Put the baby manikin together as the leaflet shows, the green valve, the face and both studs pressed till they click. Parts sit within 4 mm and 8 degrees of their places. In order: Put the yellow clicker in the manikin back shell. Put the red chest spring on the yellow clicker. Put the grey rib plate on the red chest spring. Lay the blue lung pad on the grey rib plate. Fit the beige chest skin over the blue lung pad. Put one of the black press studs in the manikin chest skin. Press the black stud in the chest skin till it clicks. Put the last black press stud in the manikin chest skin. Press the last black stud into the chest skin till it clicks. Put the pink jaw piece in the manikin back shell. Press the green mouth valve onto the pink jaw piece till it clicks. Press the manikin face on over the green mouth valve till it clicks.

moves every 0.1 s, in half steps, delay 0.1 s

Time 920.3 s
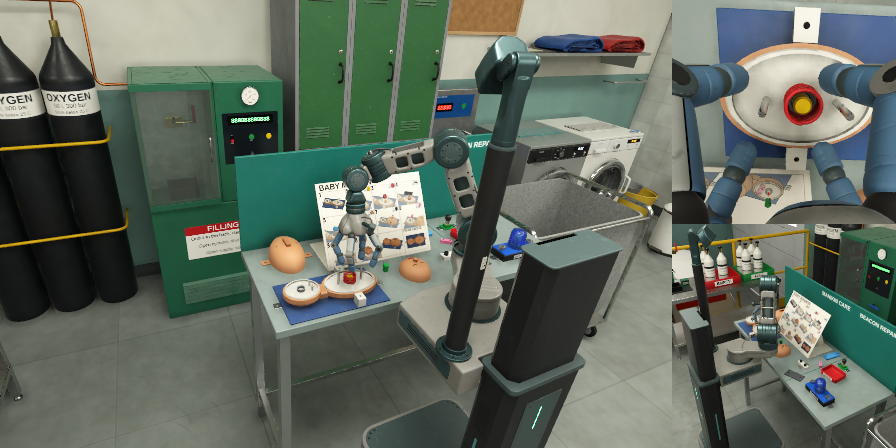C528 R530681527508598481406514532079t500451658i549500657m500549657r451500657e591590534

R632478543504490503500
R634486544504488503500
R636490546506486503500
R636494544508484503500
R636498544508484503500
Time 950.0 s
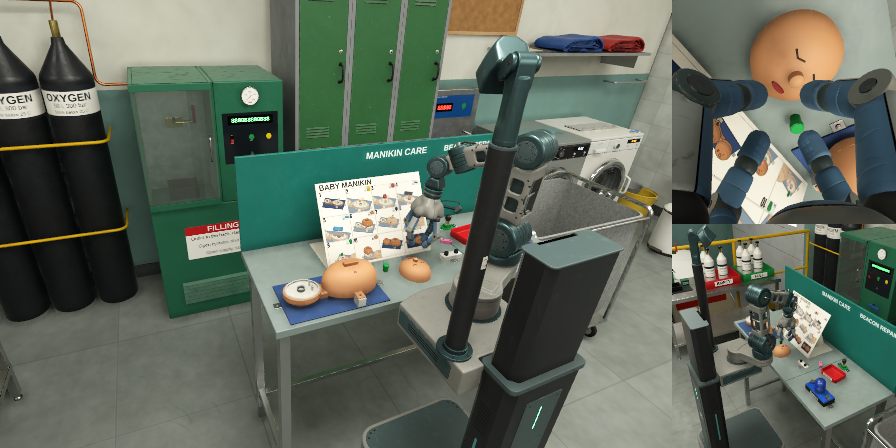C528 R585680560484598493422483440042t500469658i531500657m500531658r469500657e638584518

R617526571493530505500e519504520
R606532564493524505500
R593538551494518503500
R557536536498512500500
R526530519500508500500
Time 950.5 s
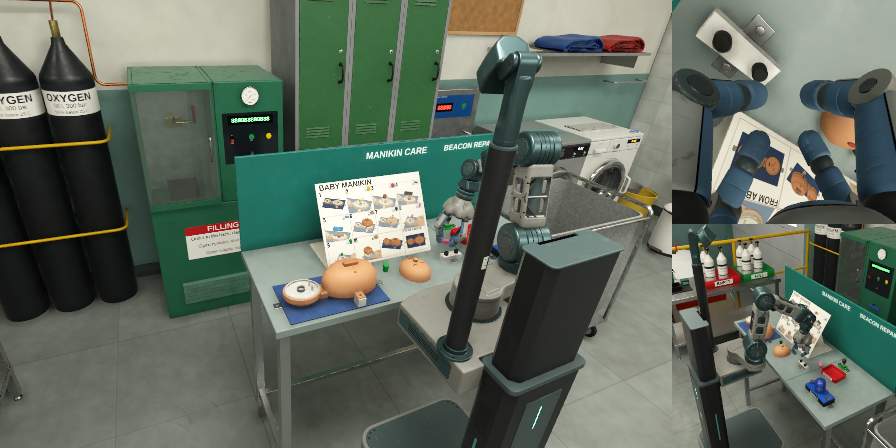C528 R613689577477597490412475461042t500469658i531500657m500531658r469500657e643586526

R509516507
R502506502
hold
hold
Rt500494500i494500500m500489500r506500500
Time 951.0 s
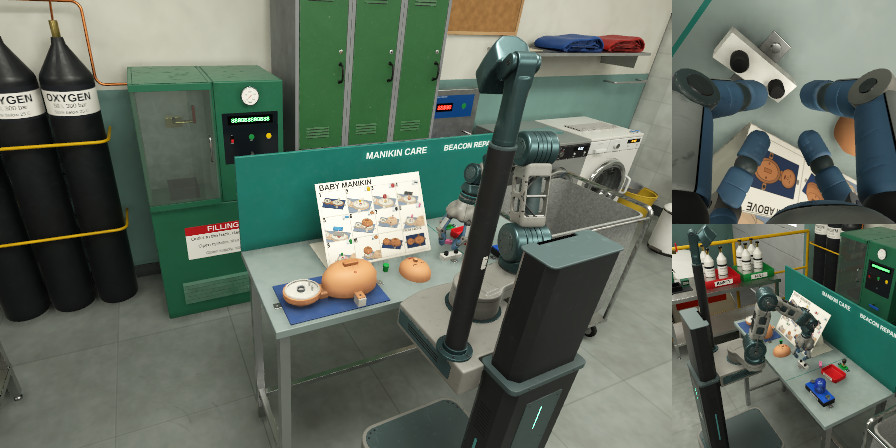C528 R615691578477597491411475462042t500469658i531500657m500531658r469500657e643587527

Rm500485497
Rm500479490
Rm500479489
Ri499500500m500480488
Rm500482486
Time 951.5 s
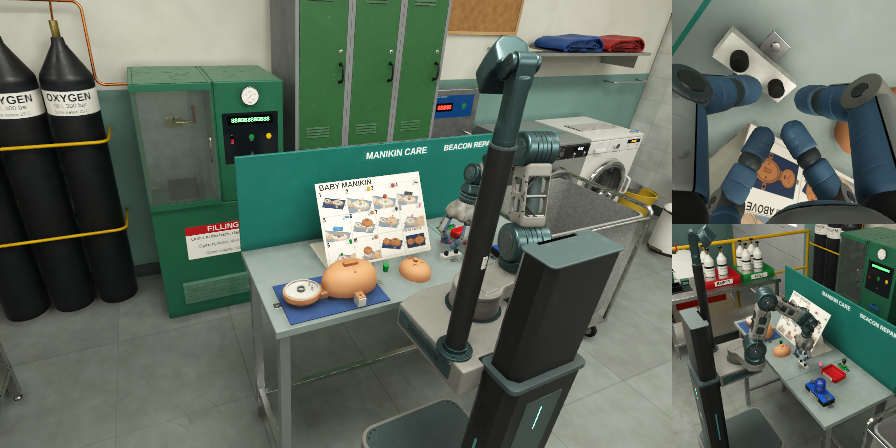C528 R615691578477597491411476462021t500463658i525500657m500504647r475500657e643587527

Rm500483485
Rm500484484
Rm500486483
Rm500488483
Rm500492485
